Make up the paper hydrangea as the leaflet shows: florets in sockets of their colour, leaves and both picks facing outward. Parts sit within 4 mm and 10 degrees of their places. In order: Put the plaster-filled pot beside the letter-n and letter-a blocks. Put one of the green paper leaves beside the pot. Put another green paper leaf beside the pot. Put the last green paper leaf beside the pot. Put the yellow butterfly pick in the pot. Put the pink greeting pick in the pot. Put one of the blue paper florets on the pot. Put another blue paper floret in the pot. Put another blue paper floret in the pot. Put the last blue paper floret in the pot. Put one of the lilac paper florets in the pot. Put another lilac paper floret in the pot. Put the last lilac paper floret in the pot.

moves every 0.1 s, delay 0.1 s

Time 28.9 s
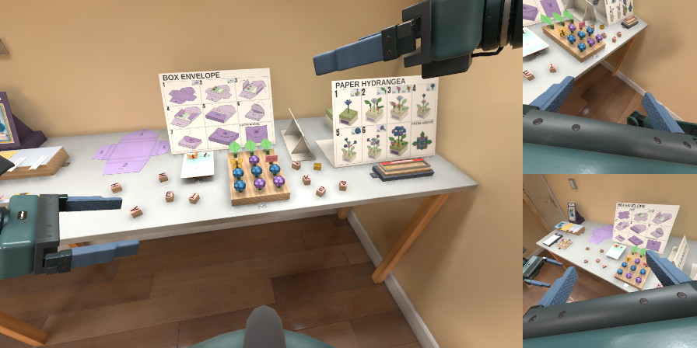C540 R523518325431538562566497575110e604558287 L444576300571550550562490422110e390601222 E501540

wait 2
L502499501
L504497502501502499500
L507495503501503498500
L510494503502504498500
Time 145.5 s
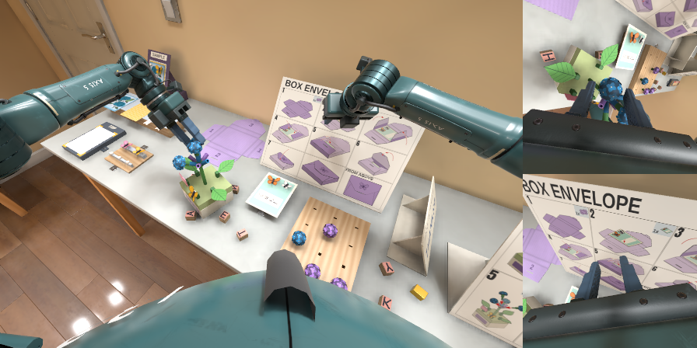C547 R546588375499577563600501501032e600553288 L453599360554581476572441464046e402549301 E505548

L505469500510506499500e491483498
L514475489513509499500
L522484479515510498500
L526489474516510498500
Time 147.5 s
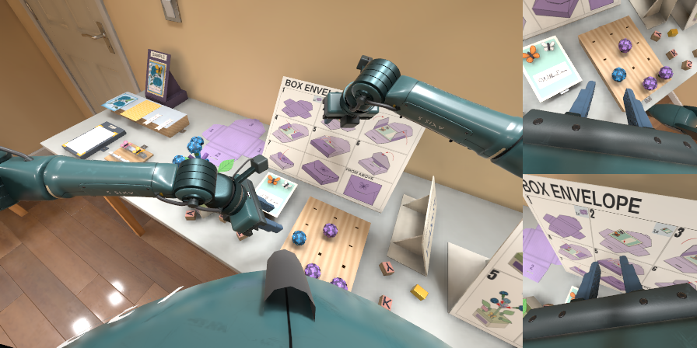C547 R546588375499577563600501501032e600553288 L507615309562577515527497404046e398562295 E505548

L517523497
L508512501
hold
L500500500
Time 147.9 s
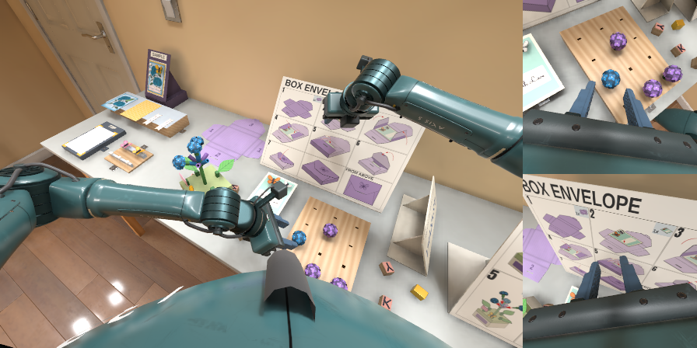C547 R546588375499577563600501501032e600553288 L515625306562577517526500403046e406571296 E505548

hold
L501500500500500500497
L507506501
L512512503499500501500e514504505
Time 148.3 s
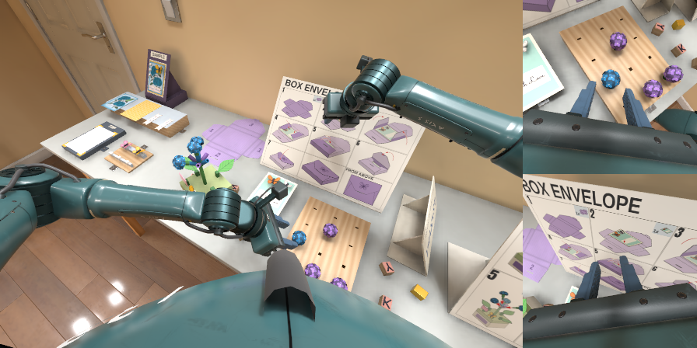C547 R546588375499577563600501501032e600553288 L515625306562577517526500403043e406571296 E505548

L513515503e516505505
L512514503
L509512502
L507509502
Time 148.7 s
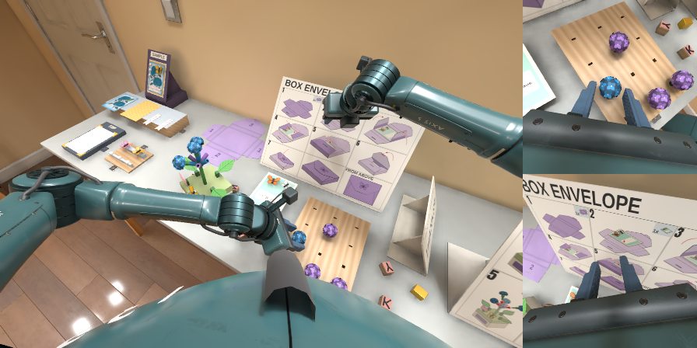C547 R546588375499577563600501501032e600553288 L521631307561577516526500403043e412574297 E505548

L504505501
L502502501
hold
L500500500500500500497
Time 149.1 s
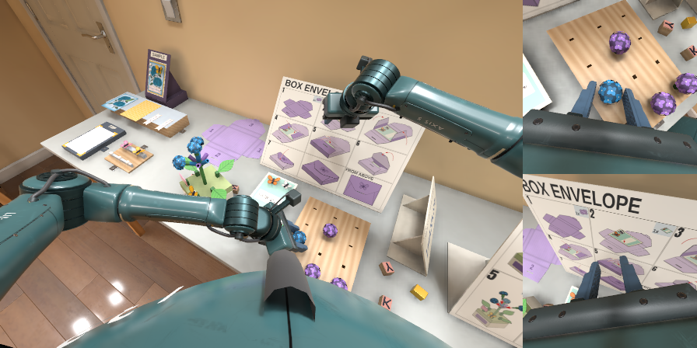C547 R546588375499577563600501501032e600553288 L522633308561577516526500403043e414576297 E505548

L500500500500500500496
hold
L500500500500500500497
hold
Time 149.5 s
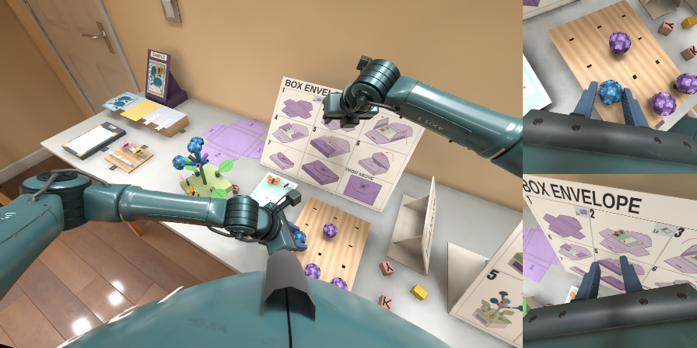C547 R546588375499577563600501501032e600553288 L522633308561577516526500403036e414576297 E505548

L500500500500500500497
hold
L500500500500500500497
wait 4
L499488500
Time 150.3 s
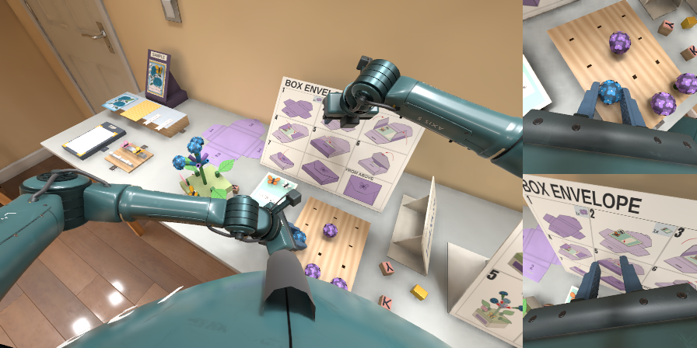C547 R546588375499577563600501501032e600553288 L522633308561577516526500403033e414576297 E505548

L499477500
L499472500
L497471502500501502500e498481509
L487472510502501507500e496472511
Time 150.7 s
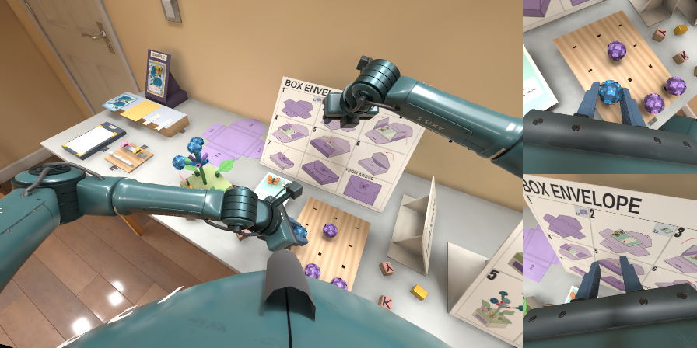C547 R546588375499577563600501501032e600553288 L522625308561577516526500403033e413572299 E505548

L475476519504501513500e494466511
L467479524505501516500e493464509
L465481525506501517500
L464481526506501518500
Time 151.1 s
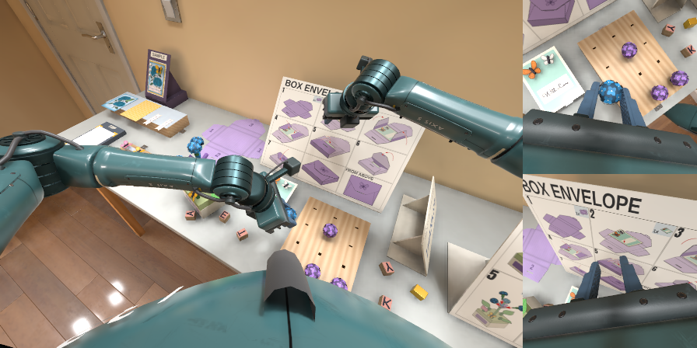C547 R546588375499577563600501501032e600553288 L512615315548585519524509403033e411559303 E505548

L464481526506501518500
L464481527506502518500
L464481527505501518500
L464481527505501518500
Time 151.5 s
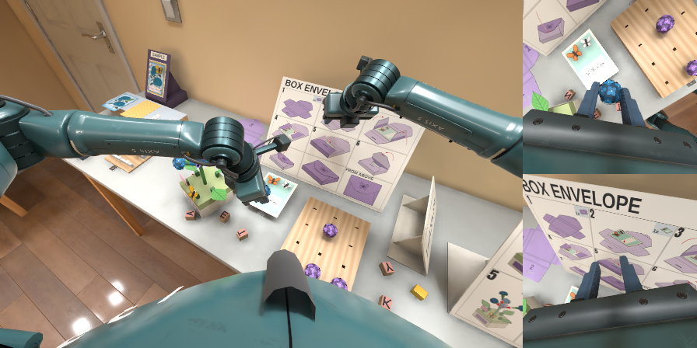C547 R546588375499577563600501501032e600553288 L496606326525593527517523404033e408547304 E505548

L464480526506501518500
L464480526506501518500
L466482525505501517500e499478499
L473490519504501512500
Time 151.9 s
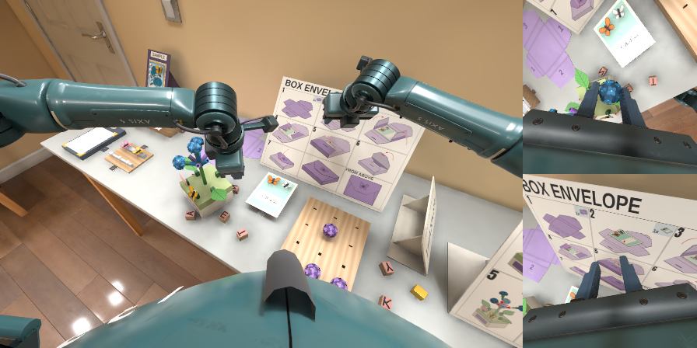C547 R546588375499577563600501501032e600553288 L481598338500594534508534406033e407537304 E505548

L481498512502500507500
L490501505501500503500
hold
L500500500
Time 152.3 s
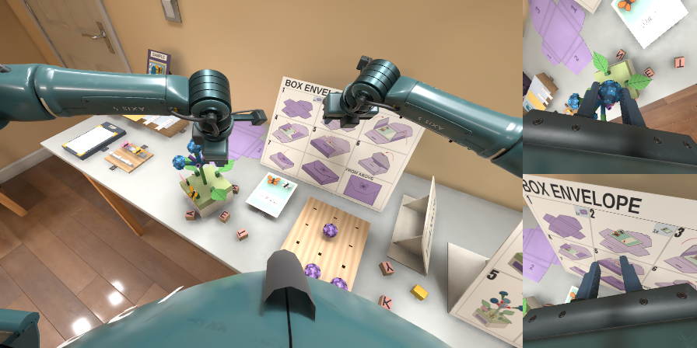C547 R546588375499577563600501501032e600553288 L472595344489592538502538408033e406533303 E505548

hold
hold
L498501501
L495502503
L493504503
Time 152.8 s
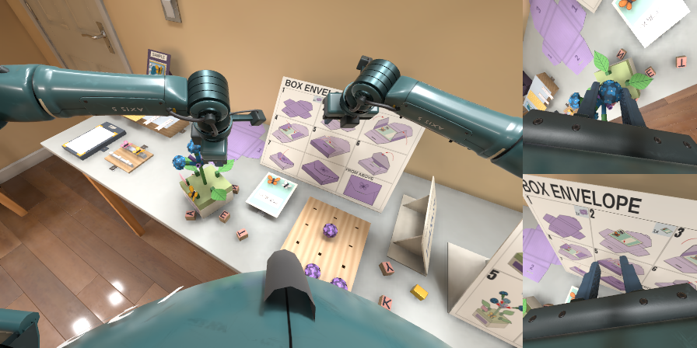C547 R546588375499577563600501501032e600553288 L471596344489592538502538408033e405533303 E505548

L493506503
L493507503
L492507503
L492507503
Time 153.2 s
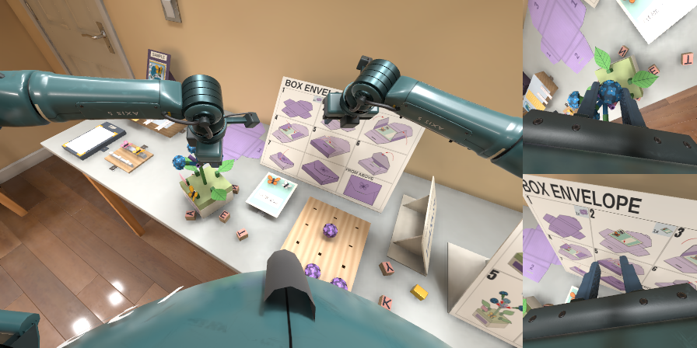C547 R546588375499577563600501501032e600553288 L468598345489592538502538408033e403535302 E505548

L493506502
hold
L499501501
hold
hold
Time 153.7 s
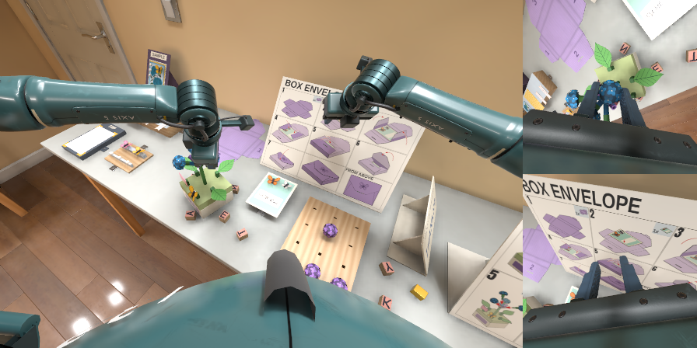C547 R546588376499577563600501501032e600553288 L466600346489592538502538408033e401536301 E505548

L499501500500500500513
hold
L500500500
hold
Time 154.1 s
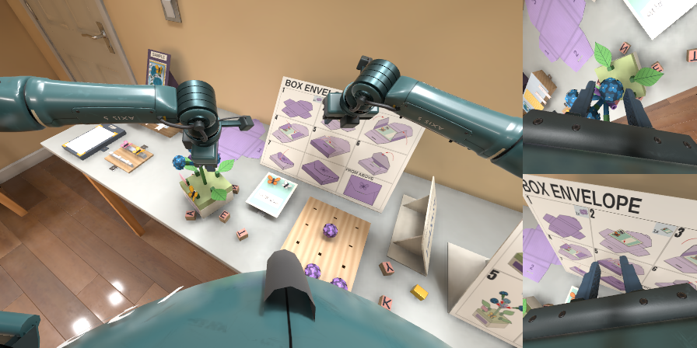C548 R546588375499577563600501501032e600553288 L465600346489592538502538408046e401536301 E505548

L504494498
L510484493
L518478486499501499500
L525479478498502496500
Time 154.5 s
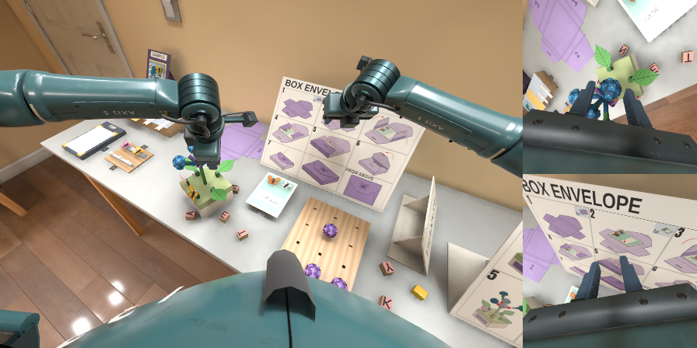C548 R546588375499577563600501501032e600553288 L468596344489592538502538408046e402535301 E505548

L531489471495504493500
L534504466493506490500
L535515464492507488500
L536520463491508486500
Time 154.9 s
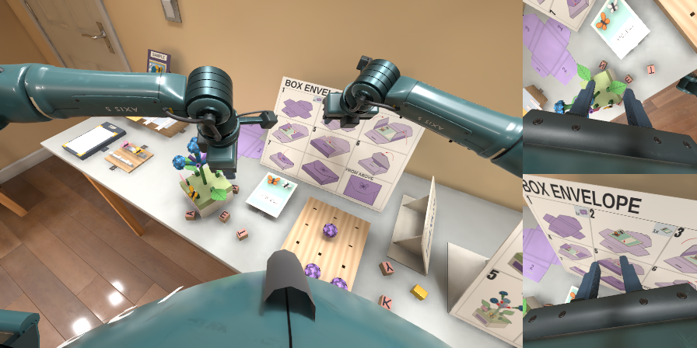C547 R546588375499577563600501501032e600553288 L482594331503595531500531405046e405534303 E505548

L536521463491508486500
L535521463491508486500e504519502
L535521463491508486500
L535521463492508486500
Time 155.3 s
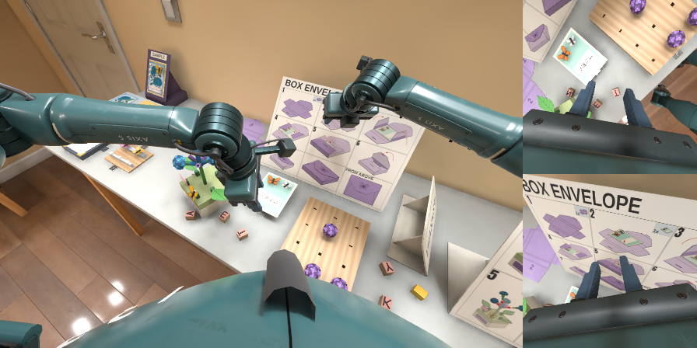C547 R546588375499577563600501501032e600553288 L497602315525595517494519402046e408542305 E505548

L535520463492508486500
L534520463491508486500
L534520463491508486500
L534519463492508486500
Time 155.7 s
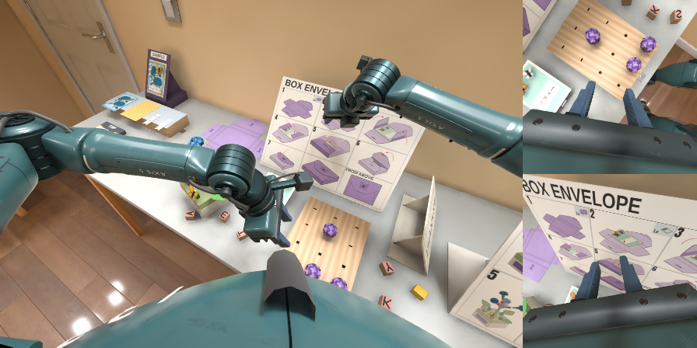C547 R546588375499577563600501501032e600553288 L513611299546589500485508401046e412554305 E505548

L534521465492508487500
L534523468493507489500e519529496
L529523475495505492500e520524496
L521520486497502495500
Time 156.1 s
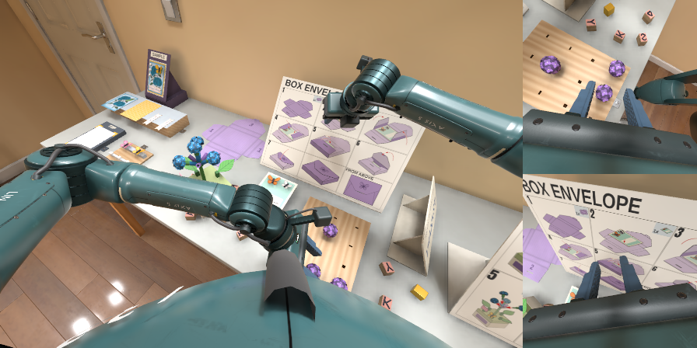C547 R546588375499577563600501501032e600553288 L528620284560579485475501403046e419567303 E505548

L512514494
L505506498
hold
hold
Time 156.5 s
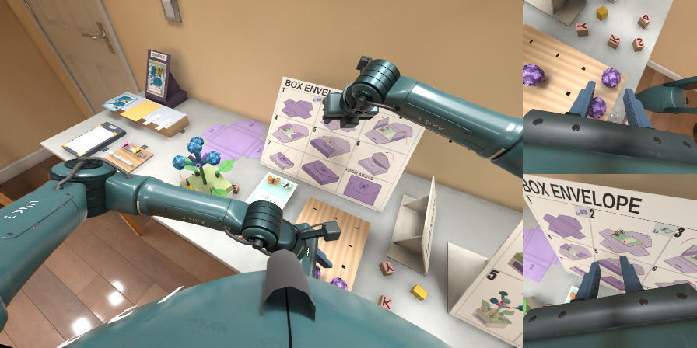C547 R546588375499577563600501501032e600553288 L532625281562577483474500403046e424573302 E505548

L505506499500501501497
L510513497500501501496
L512515496
L510514497
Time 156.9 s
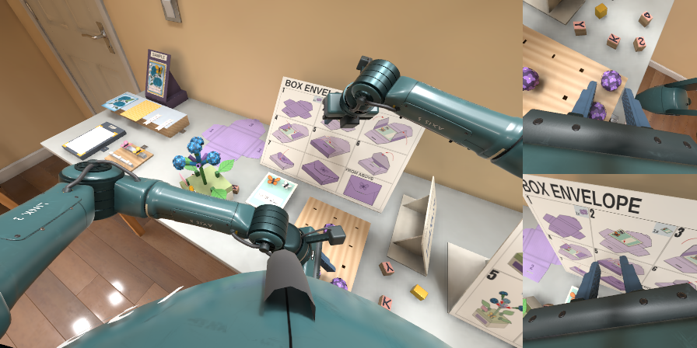C547 R546588375499577563600501501032e600553288 L535629280561577483473500404042e427575302 E505548

L509512497
L507509498
L504505499
hold
